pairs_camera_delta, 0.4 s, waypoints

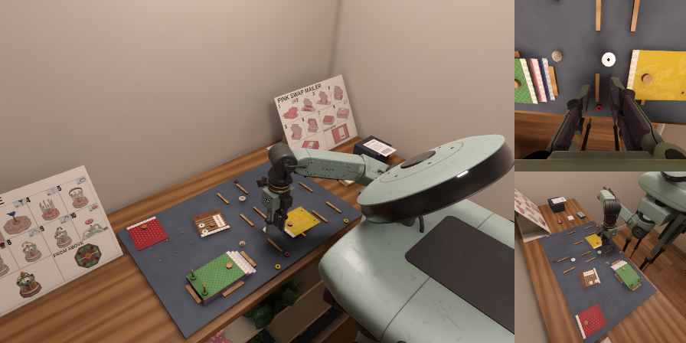R 52 169 1085, -7 83 56, 76 -32 57, 30. Base. Camera 1685, 1 -80 -60

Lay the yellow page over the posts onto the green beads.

position x=+61 y=-26 z=+62 rotation rx=-0.4 ry=+1.1 rz=+1.1 | base forward=+0 left=+0 turn_left=+0.0
